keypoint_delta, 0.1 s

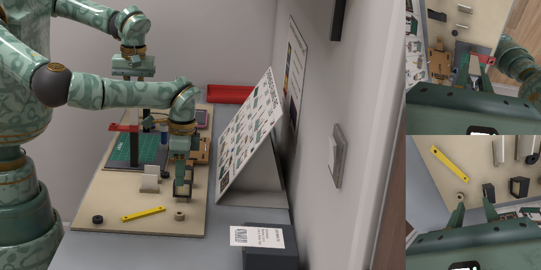R -29 637 1231, 0 100 0, 4 0 100, 42. L -166 519 1448, 1 100 1, -100 1 5, 22. Base. Camera 741, 2 39 92, 100 -4 0

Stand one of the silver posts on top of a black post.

R500500500 L500500500479501501519501499 B500500500
